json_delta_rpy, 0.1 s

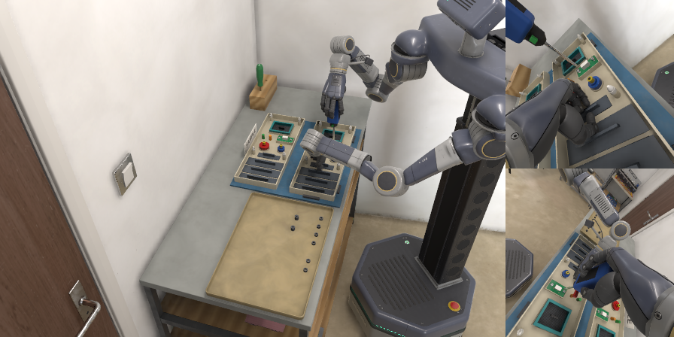R 284 -300 197, 0 -1 -100, 58 81 -1, 24, tips 14 26 123, 29 54 121, 4 76 126, -13 75 122, -28 68 109. L 367 -232 7, 1 0 -100, 60 80 0, 5, tips 18 -33 105, 18 -63 108, 7 -44 75, -10 -40 66, -21 -39 59. Base. Camera 980 1012 1228, -20 -72 -66, -95 31 -5

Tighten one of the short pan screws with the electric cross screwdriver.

{"right": {"grip": 0.10, "thumb": {"thumb_x": -0.7, "thumb_y": -3.2, "thumb_z": 3.5}, "index": {"index_x": -0.4, "index_y": 4.9, "index_z": 3.0}}, "left": {"grip": 0.11}}
